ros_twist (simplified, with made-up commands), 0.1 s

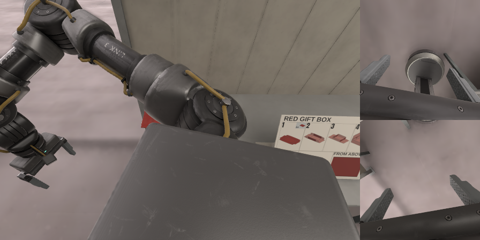R 521 -190 1032, 0 1 -100, 0 100 1, 110. L 520 188 1032, 0 0 -100, -1 -100 0, 110. Base. Head -75 48. Camera 71 -75 1521, 17 -65 -74, -97 -26 0

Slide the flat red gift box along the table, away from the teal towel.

right_twist: {linear: {x: 0.000, y: 0.000, z: 0.000}, angular: {x: 0.00, y: 0.00, z: 0.00}}
right_gripper: {position: 0.110}
left_twist: {linear: {x: 0.000, y: 0.000, z: 0.000}, angular: {x: 0.00, y: 0.00, z: 0.00}}
left_gripper: {position: 0.110}
cmd_vel: {linear: {x: 0.000, y: 0.000}, angular: {z: -0.54}}
head: {pan: 0.00, tilt: 0.00}
